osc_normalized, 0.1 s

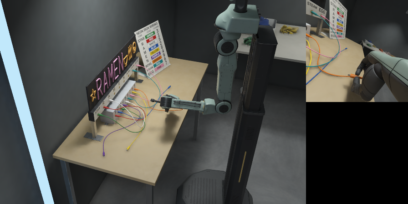R 381 -149 907, 8 -31 -95, -34 -90 27, 0, tips 23 41 129, 26 65 131, 8 54 76, -14 52 68. Base. Camera 230 1709 2305, 11 -80 -59, -99 -14 0

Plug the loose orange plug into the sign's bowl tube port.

[-0.001, -0.124, 0.023, 0.045, 0.001, -0.052, 1.00, 0.000, 0.000, 0.000, 0.000, 0.000, 0.000, 0.000, 0.000, 0.000, 0.000, 0.000, 0.000, 0.000, 0.000, 0.000]
